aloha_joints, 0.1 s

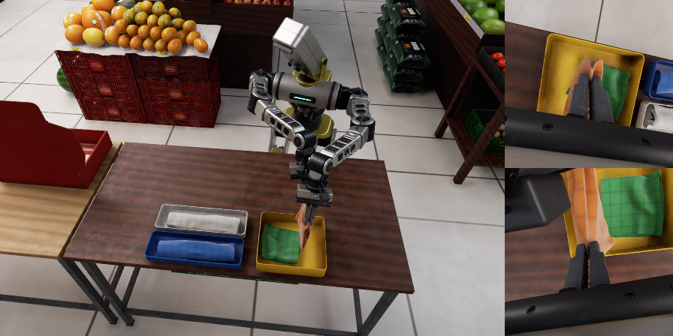R joints 107 -14 -99 41 -79 70 -140, 581 141 215, 37 23 -90, 30 -95 -12, 5. L joints 105 13 -101 39 -87 75 39, 690 171 218, 43 2 -90, 21 -97 8, 4. Torso joints 339. Base. Camera 1373 215 1159, -65 -23 -72, -34 94 0
[1.836, 0.228, -1.758, 0.675, -1.519, 1.304, 0.683, 0.04, 1.875, -0.248, -1.727, 0.713, -1.387, 1.225, -2.441, 0.04, 0.339, 0.000, 0.000, 0.000]

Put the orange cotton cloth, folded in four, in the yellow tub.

[1.827, 0.216, -1.756, 0.636, -1.520, 1.294, 0.658, 0.00, 1.866, -0.272, -1.730, 0.671, -1.393, 1.215, -2.456, 0.06, 0.339, 0.000, 0.000, 0.000]
